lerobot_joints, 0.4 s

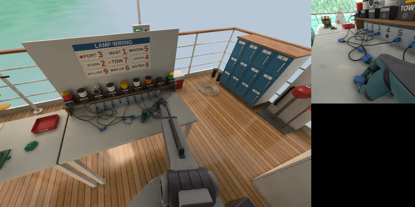R joints 21 72 160 52 -85 -54, 627 -43 15, -38 52 -77, 82 58 -1, 0, tips 15 40 121, 15 67 123, 6 36 86, -8 31 78, -18 32 70. Torso joints 674. Base. Camera 27 135 836, 64 -31 -71, -44 -90 0
{"j1.pos": 21.2, "j2.pos": 72.4, "j3.pos": 160.0, "j4.pos": 51.6, "j5.pos": -84.7, "j6.pos": -53.6, "grip.pos": 0, "thumb_x.pos": 15.2, "thumb_y.pos": 39.9, "thumb_z.pos": 121.0, "index_x.pos": 15.4, "index_y.pos": 66.8, "index_z.pos": 122.6, "middle_x.pos": 6.3, "middle_y.pos": 36.1, "middle_z.pos": 86.4, "ring_x.pos": -8.5, "ring_y.pos": 31.2, "ring_z.pos": 77.6, "little_x.pos": -18.0, "little_y.pos": 32.4, "little_z.pos": 69.6, "t1.pos": 673.5, "forward.pos": 0.0, "left.pos": 0.0, "turn_left.pos": 0.0}

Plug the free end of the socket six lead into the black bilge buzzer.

{"j1.pos": 21.3, "j2.pos": 72.4, "j3.pos": 159.9, "j4.pos": 51.6, "j5.pos": -84.7, "j6.pos": -53.6, "grip.pos": 0, "thumb_x.pos": 21.1, "thumb_y.pos": 73.2, "thumb_z.pos": 99.5, "index_x.pos": 21.9, "index_y.pos": 29.3, "index_z.pos": 107.3, "middle_x.pos": 6.3, "middle_y.pos": 33.6, "middle_z.pos": 81.4, "ring_x.pos": -8.3, "ring_y.pos": 29.4, "ring_z.pos": 71.1, "little_x.pos": -15.8, "little_y.pos": 31.1, "little_z.pos": 62.5, "t1.pos": 673.5, "forward.pos": 0.0, "left.pos": -0.2, "turn_left.pos": 0.0}
